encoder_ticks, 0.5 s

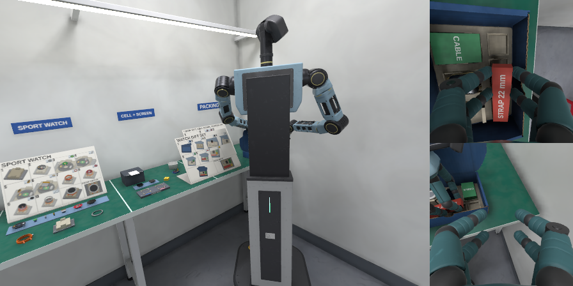R joints 6 30 -41 103 6 -39 105, 508 -93 128, 70 33 -63, 53 -83 16, 38, tips 19 -28 131, 19 27 131, -19 27 131, -19 -27 131. L joints 46 12 -66 49 67 -62 78, 514 53 41, -2 -31 -95, -63 -73 26, 23, tips 18 21 131, 19 -19 130, -19 -19 131, -19 20 130. Torso joints 863. Base. Camera -1067 14 506, 94 24 -23, 23 -97 -8
2117,2391,1580,3220,2114,1599,3246,38,19,-28,131,19,27,131,-19,27,131,-19,-27,131,2570,2181,1293,2604,2810,1340,2940,23,18,21,131,19,-19,130,-19,-19,131,-19,20,130,863,0,0,2048

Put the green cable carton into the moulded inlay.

2117,2391,1580,3220,2114,1598,3246,39,19,-28,131,19,27,131,-19,28,131,-19,-28,131,2567,2189,1292,2617,2807,1340,2946,27,19,23,131,19,-22,131,-19,-22,131,-19,22,130,863,0,0,2048
